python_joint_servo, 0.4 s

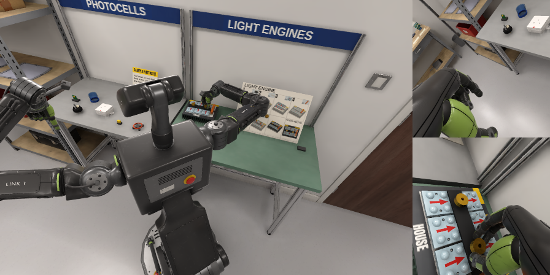R joints 84 77 -91 91 77 -48 19, 521 -461 82, 0 0 -100, 100 0 0, 19, tips 15 31 124, 24 65 125, 6 65 125, -10 40 60, -21 40 54. L joints 144 74 -105 123 89 -98 63, 380 331 334, -1 0 -100, -95 -32 1, 36, tips 15 -12 124, 15 -82 125, 6 -43 74, -10 -40 66, -22 -39 59. Torso joints 426. Base. Camera -421 117 870, 60 -38 -70, -49 -87 5
right.servo_j([1.465, 1.351, -1.588, 1.590, 1.342, -0.833, 0.332])
right.gripper.move(0.019)
right.move_thumb(0.015, 0.031, 0.124)
right.move_index(0.024, 0.065, 0.125)
right.move_middle(0.006, 0.065, 0.125)
right.move_ring(-0.010, 0.040, 0.060)
right.move_little(-0.021, 0.040, 0.054)
left.servo_j([2.516, 1.293, -1.828, 2.149, 1.551, -1.715, 1.098])
left.gripper.move(0.036)
left.move_thumb(0.015, -0.012, 0.124)
left.move_index(0.015, -0.082, 0.125)
left.move_middle(0.006, -0.043, 0.074)
left.move_ring(-0.010, -0.040, 0.066)
left.move_little(-0.022, -0.039, 0.059)
torso.move(0.426)
base.move(0.000, 0.000, 0.000)

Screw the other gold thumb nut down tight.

right.servo_j([1.449, 1.246, -1.565, 1.692, 0.897, -1.240, 1.292])
right.gripper.move(0.004)
right.move_thumb(0.016, 0.042, 0.121)
right.move_index(0.023, 0.058, 0.123)
right.move_middle(0.005, 0.058, 0.122)
right.move_ring(-0.010, 0.042, 0.057)
right.move_little(-0.021, 0.041, 0.052)
left.servo_j([2.516, 1.294, -1.828, 2.151, 1.551, -1.715, 1.099])
left.move_index(0.015, -0.081, 0.125)
left.move_middle(0.006, -0.044, 0.074)
left.move_little(-0.021, -0.039, 0.060)
